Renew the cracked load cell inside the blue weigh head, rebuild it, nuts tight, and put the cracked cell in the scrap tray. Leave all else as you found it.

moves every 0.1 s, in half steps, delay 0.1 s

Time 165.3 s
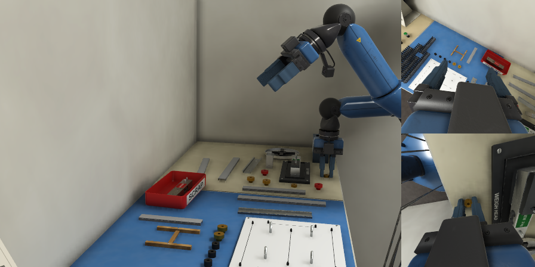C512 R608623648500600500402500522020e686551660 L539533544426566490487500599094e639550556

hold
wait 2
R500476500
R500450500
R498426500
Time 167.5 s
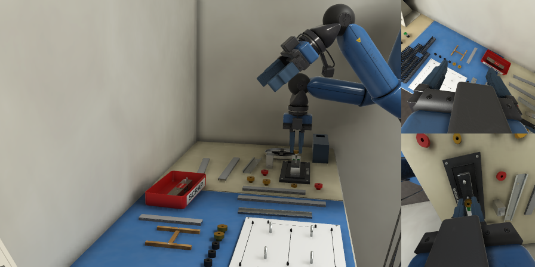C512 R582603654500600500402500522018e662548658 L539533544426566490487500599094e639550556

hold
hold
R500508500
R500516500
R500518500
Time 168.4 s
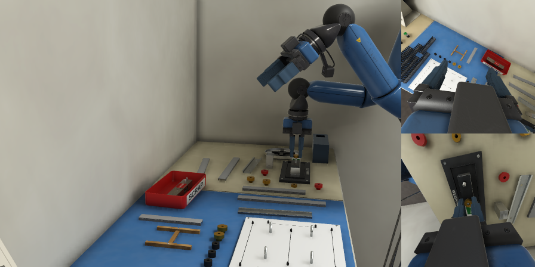C512 R582607654500600500402500522018e662548658 L539533544426566490487500599094e639550556

hold
R500500500
R500508500
R500516500
R500516500
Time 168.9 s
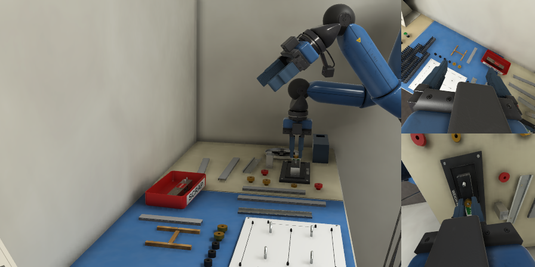C512 R582608654500600500402500522018e662548658 L539533544426566490487500599094e639550556

R500512500
hold
R500502500
hold
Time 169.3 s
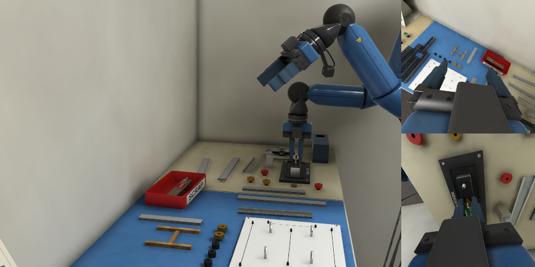C512 R582610654500600500402500522018e662548658 L539532543425566490487500599094e639550556

hold
R500502500500500500510
R500502500500500500508
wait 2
R500488500
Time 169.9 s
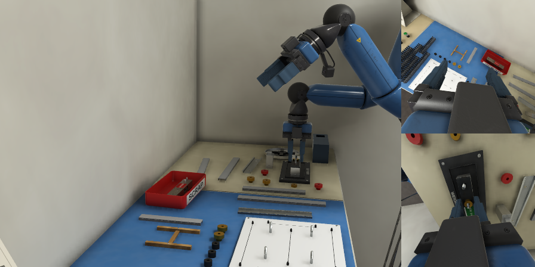C512 R582611654500600500402500522028e662548658 L539533544426566490487500599094e639550556

R500464498
R498448488500500500503
R494442469
R488452446
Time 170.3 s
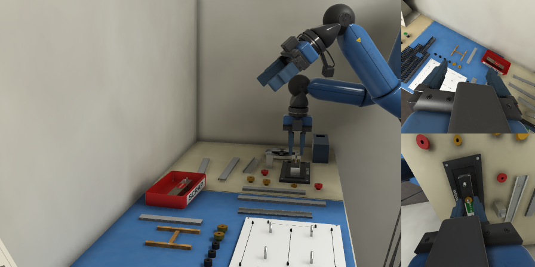C512 R582603652500600500402500522026e662548658 L539532544425566490487500599094e639550556

R481474419
R480498404
R478516402
R482538417
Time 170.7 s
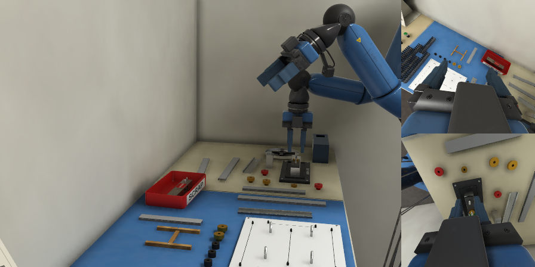C512 R578598637500600500402500522030e656546653 L539533544426566490487500599094e639550556

R487560437
R491566462
R496558483
R501538496
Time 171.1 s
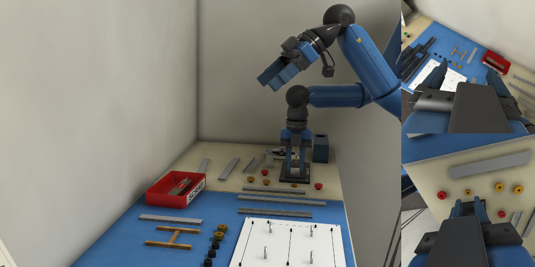C512 R575611622500600500402500522030e650543648 L539533543426566490487500599094e639550556

R500516500
hold
hold
hold
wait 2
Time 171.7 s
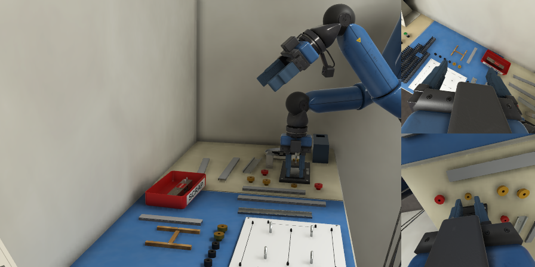C512 R575615622500600500402500522030e650543647 L539533544426566490487500599094e639550556

hold
R500518500
R500536500
R500538500
R500532500
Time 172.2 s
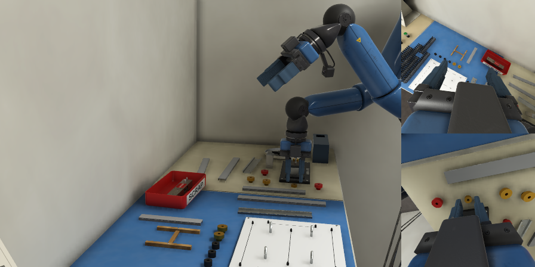C512 R575620622500600500402500522030e649543647 L539533544426566490487500599094e639550556

R500518500
hold
hold
R502500500500500500470
hold
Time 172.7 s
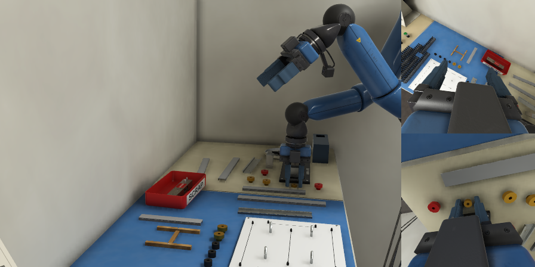C512 R575623622500600500402500522030e648542647 L539533544426566490487500599094e639550556

hold
hold
hold
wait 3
R500476500
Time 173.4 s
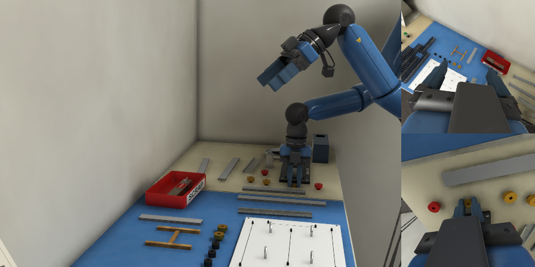C512 R575623622500600500402500522018e648542647 L539533544426566490487500599094e639550556

R500452500
R500428500
R502414502
R504412515
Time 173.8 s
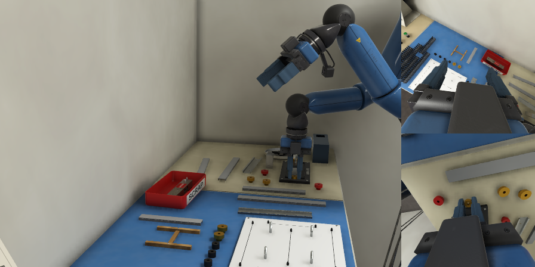C512 R575616622500600500402500522018e650543648 L539533544426566490487500599094e639550556

R508424531
R514448557
R517474577
R517500579
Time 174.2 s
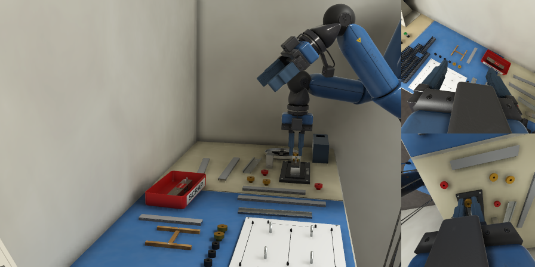C512 R577597628500600500402500522018e653545651 L539533543426566490487500599094e639550556

R515518567
R510530542
R505534519
R501522504
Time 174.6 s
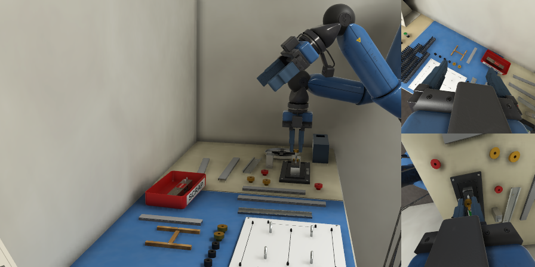C512 R580600642500600500402500522018e658547655 L539532544426566490487500599094e639550556

R500508500
hold
hold
hold
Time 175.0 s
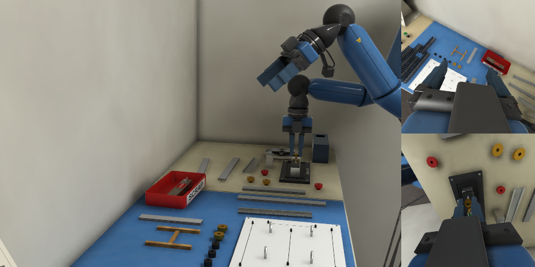C512 R580603643500600500402500522018e659547656 L539533543426566490487500599094e639550556

hold
R500498500
hold
R500498500
hold
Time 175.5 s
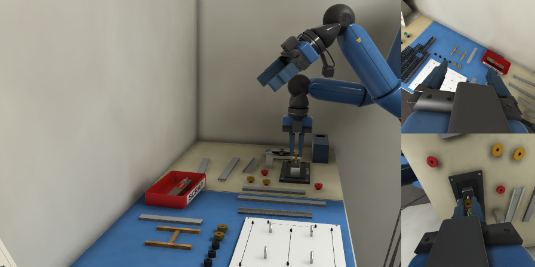C512 R580603643500600500402500522018e659547656 L539533543426566490487500599094e639550556

hold
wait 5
R500508500
R500516500
R500518500
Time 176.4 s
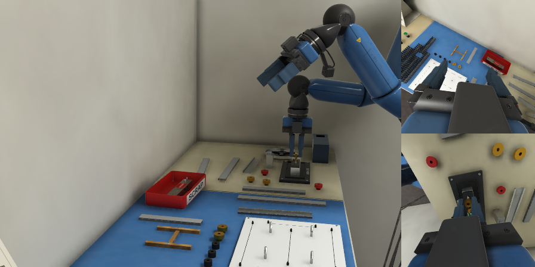C512 R580604643500600500402500522018e659547656 L539533544426566490487500599094e639550556

R500516500500502502500
R500510500
hold
hold
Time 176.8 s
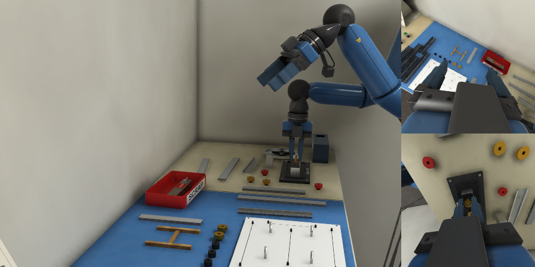C512 R580607643499600500403500523018e659547656 L539533544426566490487500599094e639550556

hold
R500506500
R500514500
R500516500
R500514500
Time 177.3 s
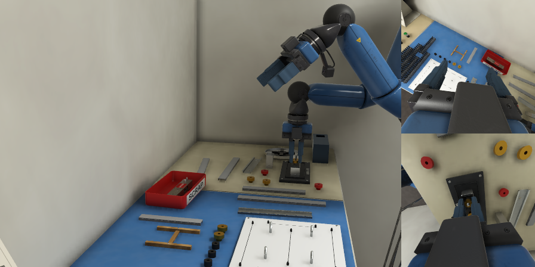C512 R580609643500600500403500523018e659547656 L539533544426566490487500599094e639550556

hold
hold
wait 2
R502502502502500500510
R502502502502500500508
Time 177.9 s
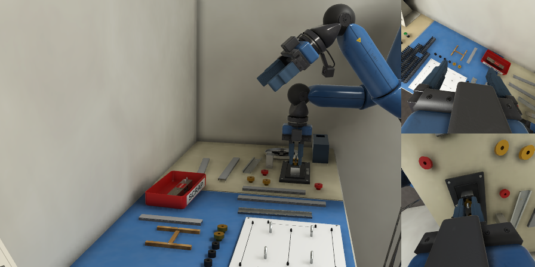C512 R580610643499600500403499523018e659547656 L539533543425566490487500599094e639550556

hold
hold
hold
hold
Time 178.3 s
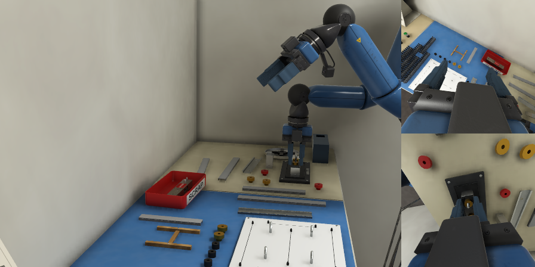C512 R580611643499600501403499523026e659547656 L539533543426566490487500599094e639550556

R500488498
R501470496500502500500
R506458485500512500507
R515460468498528500500
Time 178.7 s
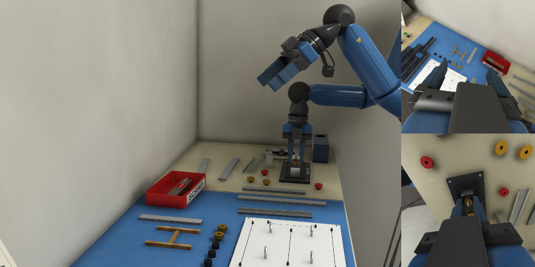C512 R580608643499600501403499523026e659547656 L539533544426566490487500599094e639550556

R526472449498546500500
R534486430500564498500
R538500419500574498500
R538512417500576500500
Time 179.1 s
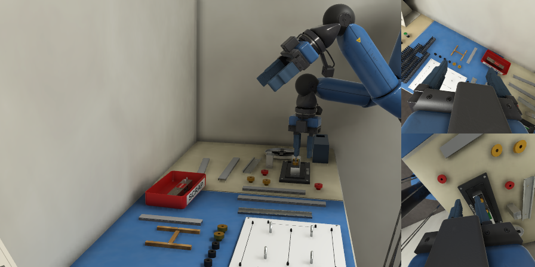C512 R584602635499600500412499548032e662548653 L539533544426566490487500599094e639550556

R532530430498566500500
R526548449498548500500
R516554470498530500500
R506548487498514500500
